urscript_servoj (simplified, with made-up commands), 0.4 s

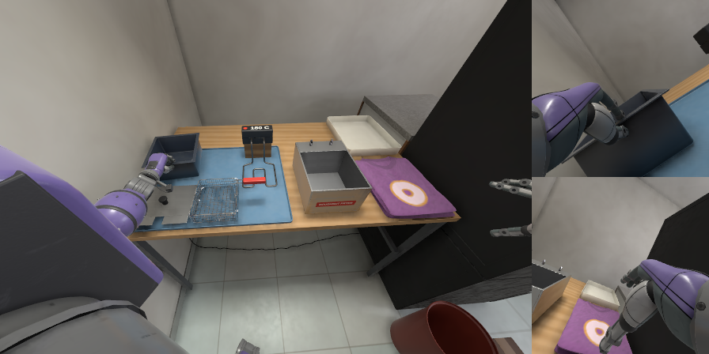R joints 28 41 8 82 95 -48 -46, 561 -363 256, 54 40 -74, 73 22 65, 96, tips 15 -12 123, 21 106 124, 4 106 125, -13 107 122. L joints 8 42 17 60 1 5 41, 446 662 100, 60 33 -73, -64 -36 -68, 0, tips 16 -39 124, 22 -55 125, 1 -52 125, -13 -54 121. Torso joints 524. Base. Head 26 45. Camera 95 36 613, 64 30 -71, 43 -90 0
right: servoj([0.4865, 0.7227, 0.1400, 1.4243, 1.6650, -0.8311, -0.8082])
right: rq_move(0)
right: set_thumb([0.015, -0.012, 0.123])
right: set_index([0.021, 0.106, 0.124])
right: set_middle([0.004, 0.106, 0.125])
right: set_ring([-0.013, 0.107, 0.122])
left: servoj([0.1476, 0.7318, 0.3006, 1.0473, 0.0094, 0.0904, 0.7129])
left: rq_move(255)
left: set_thumb([0.016, -0.039, 0.124])
left: set_index([0.022, -0.055, 0.125])
left: set_middle([0.001, -0.052, 0.125])
left: set_ring([-0.013, -0.054, 0.121])
set_torso([0.524])
set_base([0.000, 0.000, 0.0000])
set_head([0.4468, 0.7867])

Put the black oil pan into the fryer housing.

right: servoj([0.4850, 0.7223, 0.1414, 1.4227, 1.6668, -0.8320, -0.8109])
left: servoj([0.1262, 0.7271, 0.3265, 1.0967, 0.0087, 0.0697, 0.7076])
left: set_thumb([0.021, -0.078, 0.101])
left: set_index([0.020, -0.033, 0.114])
left: set_middle([0.005, -0.040, 0.118])
left: set_ring([-0.012, -0.049, 0.119])
set_base([0.000, 0.000, 0.0002])
